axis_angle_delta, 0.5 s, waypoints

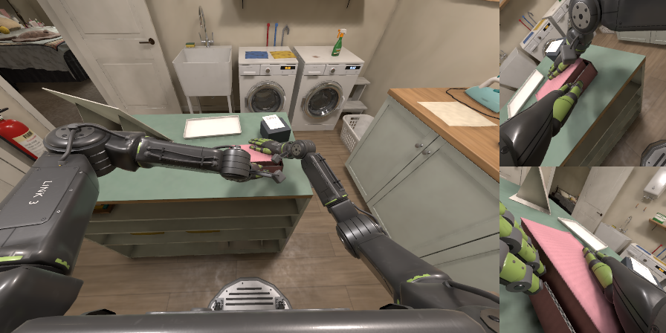R 615 -65 864, 11 29 -95, 80 54 26, 29, tips 55 104 74, 26 144 97, 4 153 102, -17 145 97, -40 123 85. L 424 -11 920, -13 3 -99, -95 29 13, 29, tips 55 -104 74, 27 -144 97, 3 -152 103, -18 -144 99, -40 -123 85. Base. Head -1 49. Camera 101 -1 1411, 66 -1 -75, -1 -100 0

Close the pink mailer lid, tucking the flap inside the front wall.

right position: 0.2 0.0 -1.1; rotation: -0.15 -0.99 0.02 3.9; gripper: 3.0; thumb: 0.0 -0.1 0.2; index: 0.1 -0.1 0.1; middle: 0.0 0.0 0.0; ring: 0.0 0.0 0.0; little: 0.0 0.0 0.0
left position: -2.2 0.6 2.0; rotation: -0.12 -0.91 0.39 0.8; gripper: 3.1; thumb: -0.1 0.0 0.0; index: 0.1 0.0 0.0; middle: 0.0 -0.4 -0.5; ring: -0.1 -0.3 -0.4; little: 0.0 0.1 0.1
base: 0.0 0.0 0.0
head: 0.2 0.0
